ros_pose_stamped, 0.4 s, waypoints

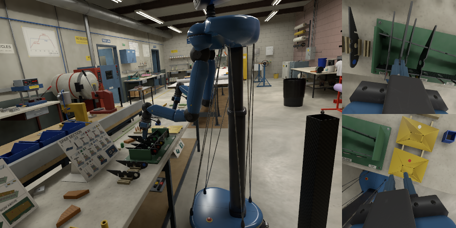R 423 -350 1003, 31 15 -94, 43 -90 0, 26. L 514 157 926, 21 0 -98, 0 -100 0, 4. Base. Camera -81 1411 1434, 28 -93 -25, -96 -27 -9
right_pose: {position: {x: 0.4230, y: -0.3499, z: 1.0025}, orientation: {x: -0.961, y: -0.217, z: -0.168, w: 0.038}}
right_gripper: {position: 0.0259}
left_pose: {position: {x: 0.5138, y: 0.1567, z: 0.9258}, orientation: {x: -0.994, y: -0.001, z: -0.105, w: 0.001}}
left_gripper: {position: 0.0035}
base: {forward: 0.0000, left: 0.0000, turn_left: 0.000}

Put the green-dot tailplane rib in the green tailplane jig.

right_pose: {position: {x: 0.4231, y: -0.3498, z: 1.0025}, orientation: {x: -0.961, y: -0.217, z: -0.168, w: 0.039}}
left_pose: {position: {x: 0.5068, y: -0.0051, z: 0.9148}, orientation: {x: -0.994, y: -0.001, z: -0.106, w: 0.001}}
left_gripper: {position: 0.0000}
base: {forward: 0.0000, left: 0.0001, turn_left: 0.000}
